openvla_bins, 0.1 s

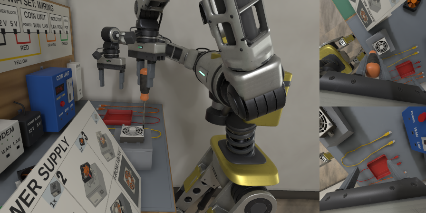R -211 -94 882, -7 94 34, -97 -14 21, 81. L -45 -76 627, -5 93 35, -77 -27 59, 29. Base. Camera 447, 6 -94 -34

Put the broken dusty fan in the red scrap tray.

138 137 112 128 120 125 196 125 129 111 128 128 128 0 128 128 128
